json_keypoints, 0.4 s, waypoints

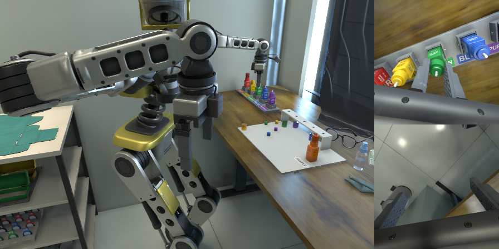R 282 -370 287, 0 0 -100, 0 100 0, 110. L 246 670 98, 0 0 -100, 4 -100 0, 24. Base. Camera 451 -810 569, -36 82 -44, 92 38 -3
{"right": {"points": [281.6, -370.3, 407.1, 281.7, -435.3, 287.1, 281.7, -305.3, 287.1]}, "left": {"points": [245.4, 670.3, 218.4, 246.7, 648.2, 98.4, 244.8, 692.0, 98.3]}, "base": [0.0, 0.0, 0.000]}

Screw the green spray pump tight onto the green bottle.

{"right": {"points": [281.7, -370.3, 407.2, 281.7, -435.3, 287.2, 281.7, -305.3, 287.2]}, "left": {"points": [244.9, 669.8, 217.4, 242.5, 650.3, 97.4, 248.6, 689.4, 97.4]}, "base": [-0.1, -0.1, 0.000]}
